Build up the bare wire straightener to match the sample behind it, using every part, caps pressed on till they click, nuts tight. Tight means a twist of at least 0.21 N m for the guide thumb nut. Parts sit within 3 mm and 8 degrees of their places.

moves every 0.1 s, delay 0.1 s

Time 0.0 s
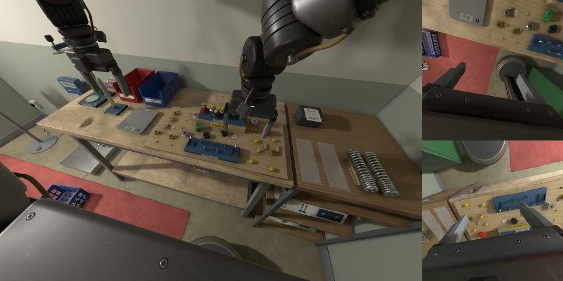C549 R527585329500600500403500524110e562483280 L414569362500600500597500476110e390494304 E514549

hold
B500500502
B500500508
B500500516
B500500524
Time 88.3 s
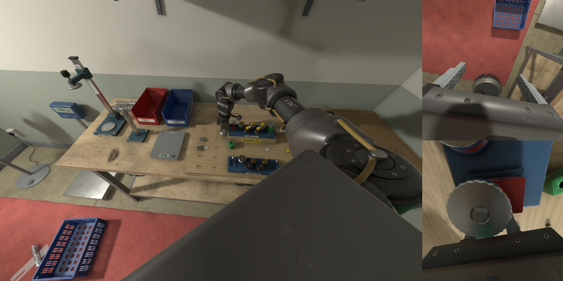C551 R518674406500600501503501400039e550577368 L283628219499600501509499600110e345543212 E468552

R502447499499499500500
R504441495499493500500e541450501
R508444488499486499500e542444498
R517458475499477499500e550452492
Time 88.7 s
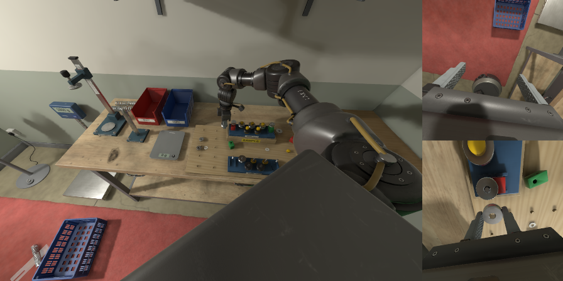C551 R519652404499600502509502400039e560559370 L283628219499600501509499600110e345543212 E468552

R525474462499470499500e561466487
R531494453499466500500e565482483
R533508451499465500500
R533517450498465500500
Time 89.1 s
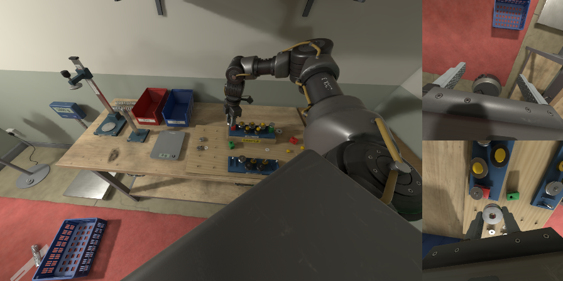C551 R529643389500600502546502411039e578553366 L283628220499600502509499600110e345543212 E468552

R532519451499465500500
R531519450499465500500
R531518450499465500500
R531519451499465499500
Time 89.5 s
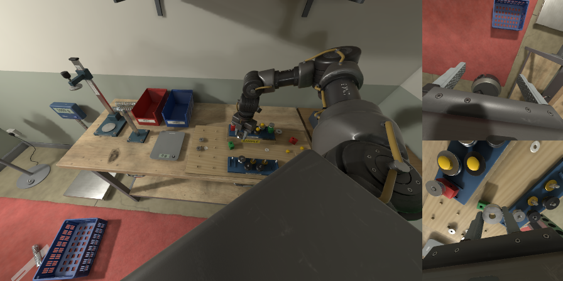C551 R542650369499600501581501442039e594557359 L283628220498600502509498600110e345543212 E468552

R531520453500466499500
R528523459500470500500
R522522468499476500500
R512518481499485500500
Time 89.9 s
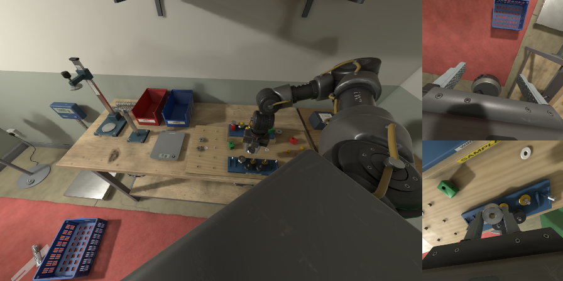C551 R553658352499600501598501481039e604561353 L283628220498600502509498600110e345543212 E468552

R504512493
hold
hold
hold
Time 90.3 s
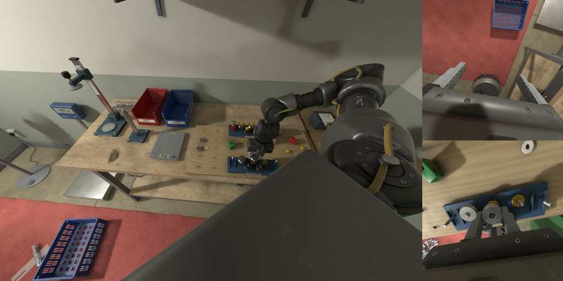C551 R555661348500600500600501490039e605563352 L283628220498600502509498600110e345543212 E468552

hold
hold
R501503501
R501505501
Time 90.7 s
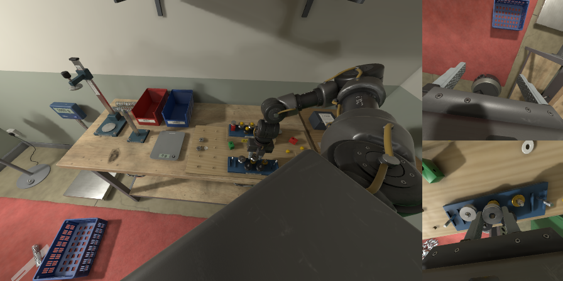C551 R555661348499600500600501490039e605563352 L283628220498600502509498600110e345543212 E468552

R501506501
R500507501
R500508501
R500508502
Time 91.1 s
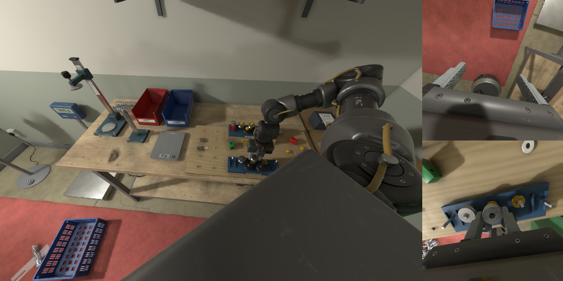C551 R555663348499600500600501490039e605563352 L283628220498600502509498600110e345543212 E468552

R500508502
R499508501
R500508501
R500508501
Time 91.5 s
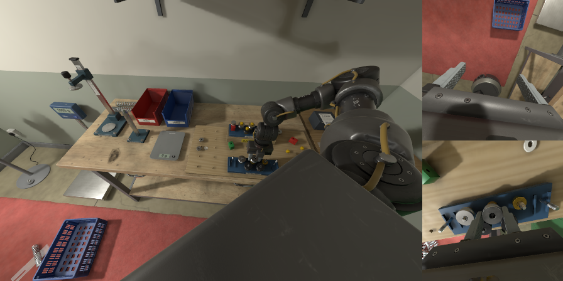C551 R555666348500600500600501490039e604564352 L283628220498600502509498600110e345543212 E468552

R500508502
R500508501
R500506501
R499504501500500500512
